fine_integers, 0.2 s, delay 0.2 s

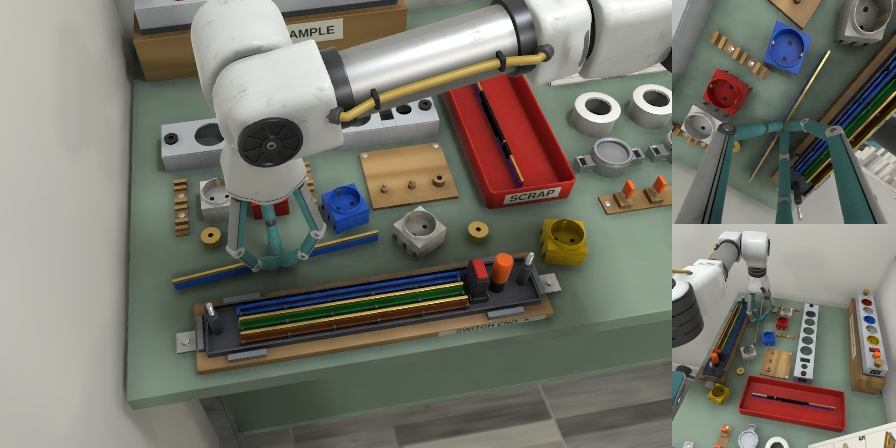R 548 102 19, 0 0 -100, -100 0 0, 0, tips 0 -8 198, 4 3 199, -4 3 199. Camera 125 138 645, 58 -14 -80, -27 -96 -2
54805,10229,1923,-22150,22257,-27,0,0,-819,19844,410,318,19880,-424,327,19856

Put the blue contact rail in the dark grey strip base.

54291,9891,6148,-22054,22346,4,800,0,456,19377,-1148,-668,19109,1102,-591,19138
